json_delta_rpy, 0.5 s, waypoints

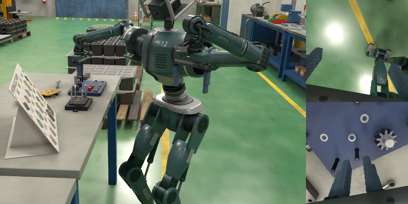R 159 -612 90, 0 1 -100, 86 51 1, 20. L 351 438 294, 0 1 -100, 12 -99 -1, 110. Base. Camera 1214 1166 623, -65 -69 -33, -73 68 3

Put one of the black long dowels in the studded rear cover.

{"right": {"position": {"x": -1.5, "y": 1.4, "z": -26.0}, "rotation": {"roll": -0.3, "pitch": 0.2, "yaw": 0.1}}, "left": {"position": {"x": 0.1, "y": -0.3, "z": 0.4}, "rotation": {"roll": 0.1, "pitch": -0.2, "yaw": -0.2}}, "base": {"forward": 0.0, "left": 0.1, "turn_left": 0.0}}
